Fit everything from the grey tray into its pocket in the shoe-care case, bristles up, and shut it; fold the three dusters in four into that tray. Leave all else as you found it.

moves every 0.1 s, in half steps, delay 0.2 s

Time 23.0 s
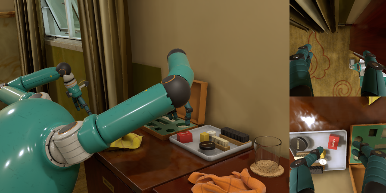C516 R526610550500600500449500586074t500454645i512545646m488544646e516564475 L415623646530594517549500413126t500575645i512426647m488426647e326590630

R547502427
R541510438
R532514450
R525518462
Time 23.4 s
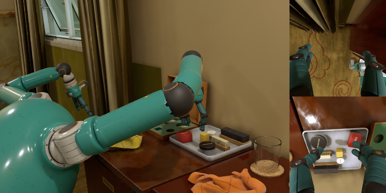C516 R538610532500600501449499586074t500454645i512545646m488544646e516566462 L415623646530594517549500413126t500575645i512426647m488426647e326590630

R520520469
R516522473
R513520476
R510516482
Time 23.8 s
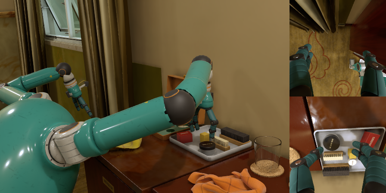C516 R544614523500600500449500586074t500454645i512545646m488544646e516569455 L415623646530594517549500413126t500575645i512426647m488426647e326590630

R506508489
R501504496
hold
hold
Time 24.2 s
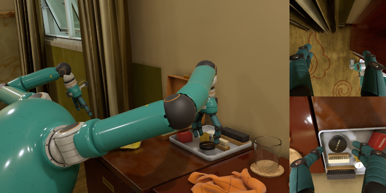C516 R546617519500600500449500586074t500454645i512545646m488544646e515571451 L415623646530594517549500413126t500575645i512426647m488426647e326590630

hold
R500502500
R501504501
R500510500
R500516500
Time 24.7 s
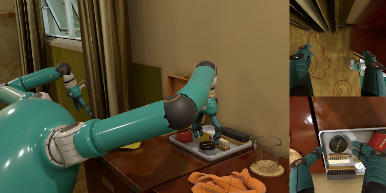C516 R546618518500600500449500586074t500454645i512545646m488544646e515571451 L415623646530594517549500413126t500575645i512426647m488426647e326590630

R500520500
R500520500
R500520500
R500518500e499498499
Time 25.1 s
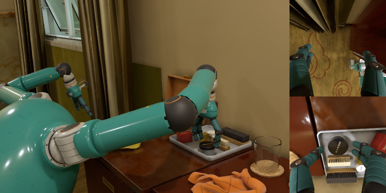C516 R546621519500600500449500586074t500454645i512545646m488544646e516572451 L415623646530594517549500413126t500575645i512426647m488426647e326590630

R500512500
R500506500
R500504500
hold
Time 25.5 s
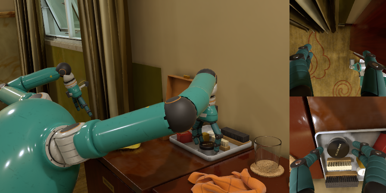C516 R546624519500600500449500586074t500454645i512545646m488544646e516572451 L415623646530594517549500413126t500575645i512426647m488426647e326590630

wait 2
Rt500505500i500495500m500495500
hold
Rt500505500i500495500m500495500
Rt500505500i500495500m500495500
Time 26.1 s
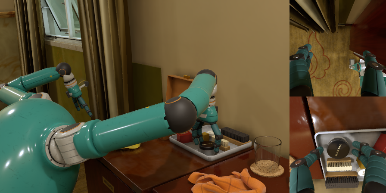C516 R546625519500600500449500586072t500455645i512544646m488544647e516572451 L415623646530594517549500413126t500575645i512426647m488426647e326590630

Rt500505500i500495500m500495500
Rt500505500i500495500m500495500
Rt500505500i500495500m500495500
Rt500505500i500495500m500495500
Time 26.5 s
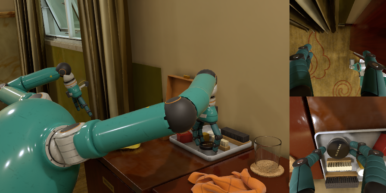C516 R546625519500600500449500586059t500461645i512538646m488537647e516572451 L415623646530594517549500413126t500575645i512426647m488426647e326590630

Rt500505500i500495500m500499500
Rt500501500i500499500
Rt500506499i500496499m500495499
Rt500511498i500492499m500491499
Rt500514497i500490498m500489498
hold
Rt500514497i500489498m500488498
hold
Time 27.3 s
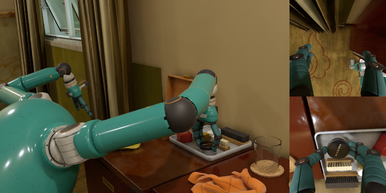C516 R546625519500600500449500586050t500466645i512533646m488533646e516572451 L415623646530594517549500413126t500575645i512426647m488426647e326590630

hold
R500494500m500489498
R500488500
R500476503
R497466506
R495458515
R492454527
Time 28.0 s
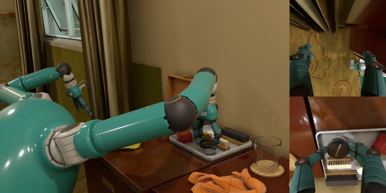C516 R546622519500600500449500586050t500466645i512533646m488533646e515572451 L415623646530594517549500413126t500575645i512426647m488426647e326590630

R489462544
R486474555
R486486563
R485494568e505488559
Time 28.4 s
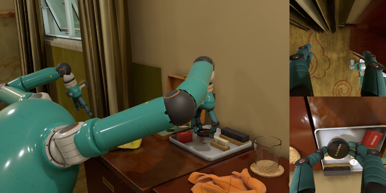C516 R545613524500600500449500586050t500466645i512533646m488533646e516569457 L415623646530594517549500413126t500575645i512426647m488426647e326590630

R485500570e502488562
R485500570
R485500570
R485500570
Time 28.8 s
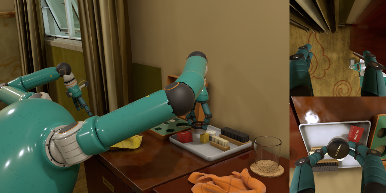C516 R541612539500600500449500586050t500466645i512533646m488533646e517567469 L415623646530594517549500413126t500575645i512426647m488426647e326590630

R485500570
R485500570
R483500572e486496569
R485500570e482496568
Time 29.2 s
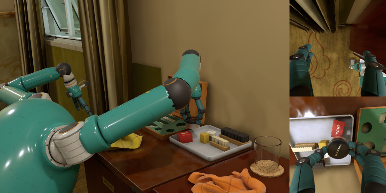C516 R538612552500600500449500586050t500466645i512533646m488533646e516567484 L415623646530594517549500413126t500575645i512426647m488426647e326590630

R485502565e482500565
R488508559e481504560
R491510551
R489514544
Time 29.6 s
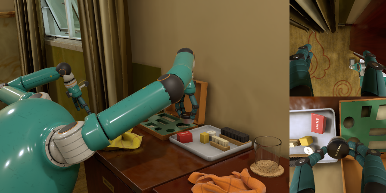C516 R535612567500600500449500586050t500466645i512533646m488533646e513567499 L415623646530594517549500413126t500575645i512426647m488426647e326590630

R491516537
R492518530
R495518521
R497516511
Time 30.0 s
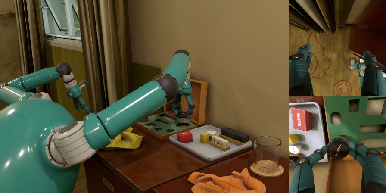C516 R532615579500600500449500586050t500466645i512533646m488533646e509569509 L415623646530594517549500413126t500575645i512426647m488426647e326590630

R500512503
R500508500
hold
hold
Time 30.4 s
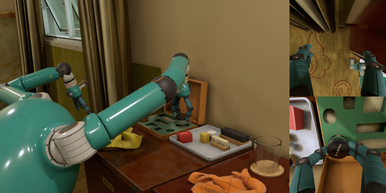C516 R531618582500600500449500586050t500466645i512533646m488533646e509571511 L415623646530594517549500413126t500575645i512426647m488426647e326590630

R500500500
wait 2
R500502500
R500504500
R501506499
R501508499
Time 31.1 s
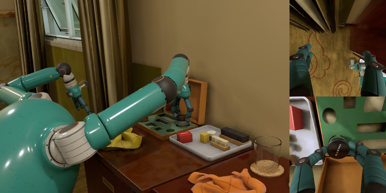C516 R532619582500600500449500586050t500466645i512533646m488533646e509571511 L415623646530594517549500413126t500575645i512426647m488426647e326590630

R500510500
R500510500
R500508500
R500508500
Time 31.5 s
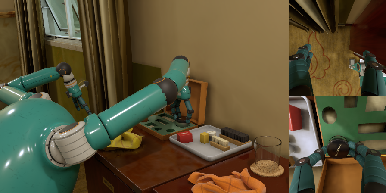C516 R532621581500600500449500586050t500466645i512533646m488533646e509572511 L415623646530594517549500413126t500575645i512426647m488426647e326590630

R500508500
R500508500
R500506500
R500506500
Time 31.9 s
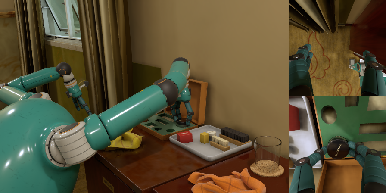C516 R532623581500600500449500586050t500466645i512533646m488533646e510573510 L415623646530594517549500413126t500575645i512426647m488426647e326590630

hold
R499502499
hold
R500502500
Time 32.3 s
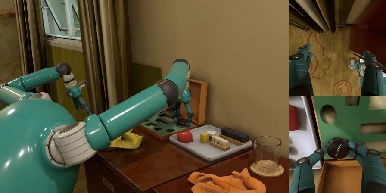C516 R532624581500600500449500586050t500466645i512533646m488533646e510573510 L415623646530594517549500413126t500575645i512426647m488426647e326590630

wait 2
Rt500507498i500495499m500494499
Rt500501500i500499500m500499500
Rt500499500i500502500m500502500
Rt500498500i500503500m500503500
Rt500496500i500504500m500504500
Rt500494500i500506500m500505500
Ri500504500
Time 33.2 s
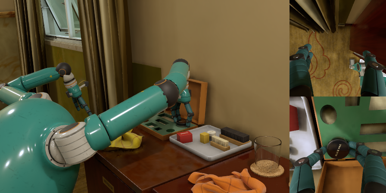C516 R532624581500600500449500586054t500464646i512535646m488535647e510573510 L415623646530594517549500413126t500575645i512426647m488426647e326590630

Rt500497500
Rt500499500i500501500
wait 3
R500496500t500505500i500495500m500495500
R500490500
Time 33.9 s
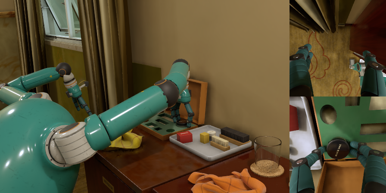C516 R532624581500600500449500586064t500459646i512540646m488540646e510574510 L415623646530594517549500413126t500575645i512426647m488426647e326590630

R500482500t500505500i500495500m500495500
R501474499t500505500i500495500m500495500
R504468493t500501500i500499500m500499500
R507466487t500505500i500497500m500497500
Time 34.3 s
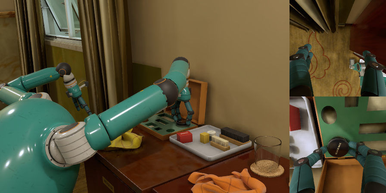C516 R532622581500600500449500586055t500463646i512535647m488536647e510573510 L415623646530594517549500413126t500575645i512426647m488426647e326590630

R516466473t500503500m500497500e502478482
R523468461t500505499i500496499
R529476452t500501500i500499500
R535488450
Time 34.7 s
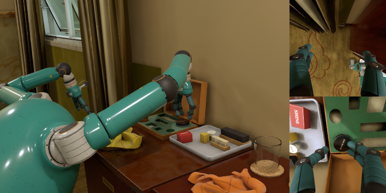C516 R534615578500600500449500586048t500467646i512532647m488532647e509569509 L415623646530594517549500413126t500575645i512426647m488426647e326590630

R539496446t500499500
R541498444t500499500
R539500446
R538502447e509496458
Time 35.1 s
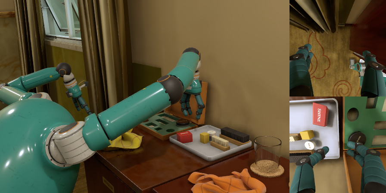C516 R542612566500600500449500586046t500468645i512532646m488531647e513568500 L415623646530594517549500413126t500575645i512426647m488426647e326590630

R538502447
R533504451
R528510459
R520514469
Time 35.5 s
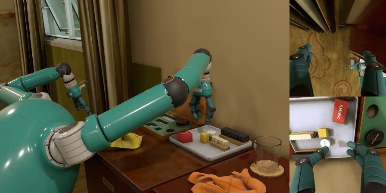C516 R550612555500600500449500586046t500468645i512532647m488531647e516568491 L415623646530594517549500413126t500575645i512426647m488426647e326590630

R515516475
R513516479
R509512486
R506508492
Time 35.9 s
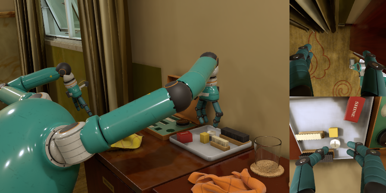C516 R554615548500600500449500586046t500468645i512532647m488531647e517570485 L415623646530594517549500413126t500575645i512426647m488426647e326590630

hold
hold
hold
R500504500
R500506500
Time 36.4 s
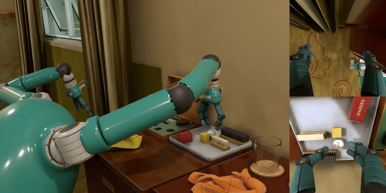C516 R555617546500600500449500586046t500468645i512532647m488531647e518571483 L415623646530594517549500413126t500575645i512426647m488426647e326590630

R501512499
R501518499
R501524499
R500524500
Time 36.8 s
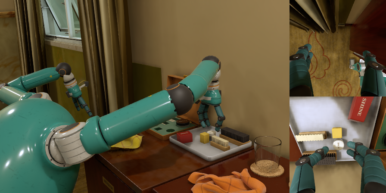C516 R556619546500600500449500586046t500468645i512532647m488531647e518571483 L415623646530594517549500413126t500575645i512426647m488426647e326590630

R501524499
R501520499
R501516499
R500510500
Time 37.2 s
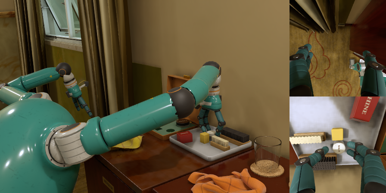C516 R556624546500600500449500586046t500468645i512532647m488531647e519574482 L415623646530594517549500413126t500575645i512426647m488426647e326590630

hold
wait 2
Rt500505500i500495500m500495500
hold
Rt500505500i500495500m500495500
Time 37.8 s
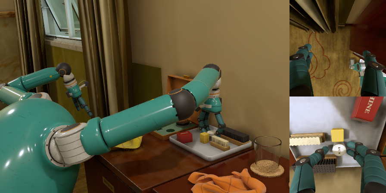C516 R556625546500600500449500586046t500468645i512532647m488531647e519575481 L415623646530594517549500413126t500575645i512426647m488426647e326590630

Rt500505500i500495500m500495500
Rt500505500i500495500m500495500
Rt500505500i500495500m500495500
Rt500505500i500495500m500495500
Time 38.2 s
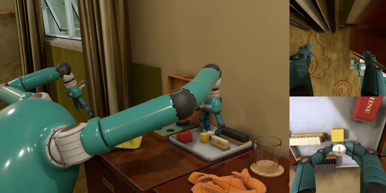C516 R556625546500600500449500586035t500474645i512526646m488525647e519575481 L415623646530594517549500413126t500575645i512426647m488426647e326590630

Rt500499500i500499500m500499500
Rt500504499i500497499m500497499
Rt500508497i500495498m500494498
Rt500512496i500492497m500492497
Ri500493498
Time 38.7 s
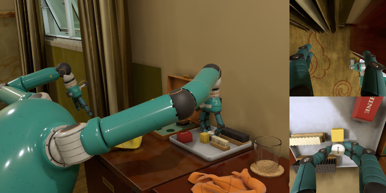C516 R556625546500600500449500586028t500477646i512522647m488522647e519575481 L415623646530594517549500413126t500575645i512426647m488426647e326590630

Ri500492498m500492498
hold
hold
R500496500
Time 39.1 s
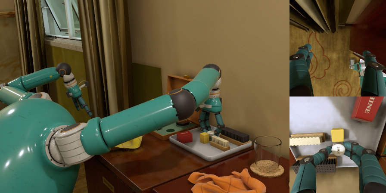C516 R556625546500600500449500586026t500478645i512521646m488521646e519575481 L415623646530594517549500413126t500575645i512426647m488426647e326590630

R500488500e497486506
R500478500
R497468503
R491462508
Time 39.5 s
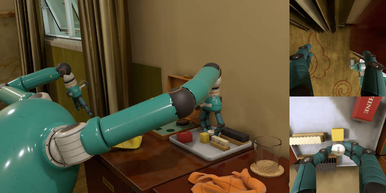C516 R556624546500600500449500586026t500478645i512521646m488521646e519574481 L415623646530594517549500413126t500575645i512426647m488426647e326590630

R486458514
R473462521
R461470526
R451482530
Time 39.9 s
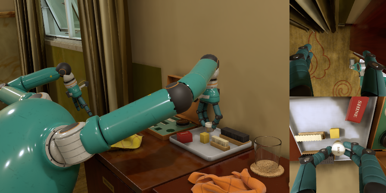C516 R554615548500600500449500586026t500478645i512521646m488521646e518570483 L415623646530594517549500413126t500575645i512426647m488426647e326590630

R446492530
R441498529
R441500529e494486511
R440500530
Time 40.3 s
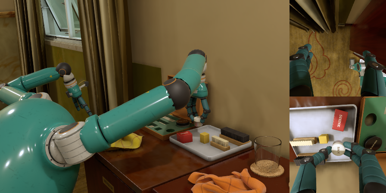C516 R543612554500600500449500586026t500478645i512521646m488521646e517568486 L415623646530594517549500413126t500575645i512426647m488426647e326590630

R440498527499500501500
R443500527
R446504527500500500500
R453508526
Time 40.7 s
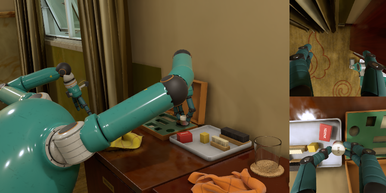C516 R530612560500600500449500586026t500478645i512521646m488521646e515566488 L415623646530594517549500413126t500575645i512426647m488426647e326590630

R459512523
R467518521
R476522515
R487522510e498500507
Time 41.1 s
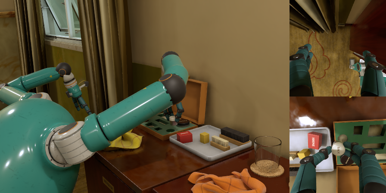C516 R520614566500600500449500586026t500478645i512521646m488521646e514565492 L415623646530594517549500413126t500575645i512426647m488426647e326590630

R493520504e500500503
R499512501
R500508500
hold
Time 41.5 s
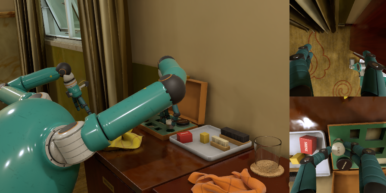C516 R517618568500600500449500586026t500478645i512521646m488521646e514566493 L415623646530594517549500413126t500575645i512426647m488426647e326590630

R500502500
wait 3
R500502500
R501504499
R501506499
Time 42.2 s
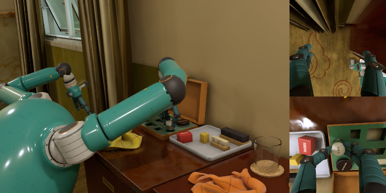C516 R517619568500600500449500586026t500478645i512521646m488521646e514567493 L415623646530594517549500413126t500575645i512426647m488426647e326590630

R500508500
R500508500
R500508500
R500510500
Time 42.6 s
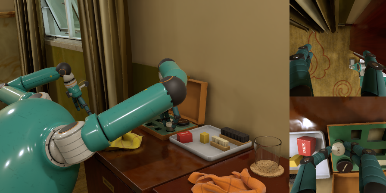C516 R517621568500600500449500586026t500478645i512521646m488521646e515567493 L415623646530594517549500413126t500575645i512426647m488426647e326590630

R500510500
R500510500
R500508500
R500506500
